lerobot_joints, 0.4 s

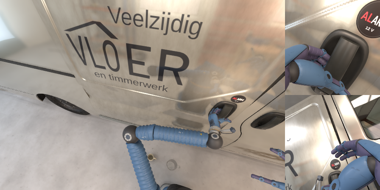R joints 128 38 -24 132 -120 92 -64, 424 -104 1378, 48 87 -14, 79 -36 49, 116, tips 15 -27 139, 23 111 142, 6 111 142, -11 112 137. L joints 144 36 -80 117 60 -82 148, 709 -24 1193, 59 -69 -42, -76 -65 0, 54, tips 15 -2 143, 23 -72 141, 5 -69 139, -10 -73 138. Torso joints 90. Camera 222 346 2085, 48 17 -86, 28 -96 -4
{"right_j1.pos": 127.5, "right_j2.pos": 38.2, "right_j3.pos": -23.9, "right_j4.pos": 131.8, "right_j5.pos": -120.2, "right_j6.pos": 91.5, "right_j7.pos": -64.0, "right_grip.pos": 100, "right_thumb_x.pos": 15.0, "right_thumb_y.pos": -27.0, "right_thumb_z.pos": 138.7, "right_index_x.pos": 23.0, "right_index_y.pos": 110.7, "right_index_z.pos": 142.2, "right_middle_x.pos": 6.0, "right_middle_y.pos": 111.0, "right_middle_z.pos": 142.1, "right_ring_x.pos": -10.5, "right_ring_y.pos": 111.5, "right_ring_z.pos": 137.5, "left_j1.pos": 144.1, "left_j2.pos": 36.3, "left_j3.pos": -80.2, "left_j4.pos": 116.8, "left_j5.pos": 59.8, "left_j6.pos": -82.3, "left_j7.pos": 148.4, "left_grip.pos": 46, "left_thumb_x.pos": 14.9, "left_thumb_y.pos": -1.9, "left_thumb_z.pos": 143.4, "left_index_x.pos": 22.6, "left_index_y.pos": -72.4, "left_index_z.pos": 141.4, "left_middle_x.pos": 5.3, "left_middle_y.pos": -68.5, "left_middle_z.pos": 138.7, "left_ring_x.pos": -10.5, "left_ring_y.pos": -73.3, "left_ring_z.pos": 137.7, "t1.pos": 90.0}

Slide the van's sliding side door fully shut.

{"right_j1.pos": 127.8, "right_j2.pos": 38.2, "right_j3.pos": -23.8, "right_j4.pos": 131.7, "right_j5.pos": -120.0, "right_j6.pos": 91.7, "right_j7.pos": -64.0, "right_grip.pos": 100, "right_thumb_x.pos": 15.0, "right_thumb_y.pos": -27.0, "right_thumb_z.pos": 138.7, "right_index_x.pos": 23.1, "right_index_y.pos": 110.7, "right_index_z.pos": 142.2, "right_middle_x.pos": 6.1, "right_middle_y.pos": 110.9, "right_middle_z.pos": 142.1, "right_ring_x.pos": -10.6, "right_ring_y.pos": 111.5, "right_ring_z.pos": 137.5, "left_j1.pos": 145.3, "left_j2.pos": 39.3, "left_j3.pos": -79.3, "left_j4.pos": 120.3, "left_j5.pos": 62.0, "left_j6.pos": -83.0, "left_j7.pos": 148.5, "left_grip.pos": 67, "left_thumb_x.pos": 15.1, "left_thumb_y.pos": -0.3, "left_thumb_z.pos": 142.6, "left_index_x.pos": 24.2, "left_index_y.pos": -91.8, "left_index_z.pos": 141.3, "left_middle_x.pos": 6.2, "left_middle_y.pos": -95.2, "left_middle_z.pos": 140.8, "left_ring_x.pos": -10.4, "left_ring_y.pos": -75.1, "left_ring_z.pos": 137.6, "t1.pos": 89.4}
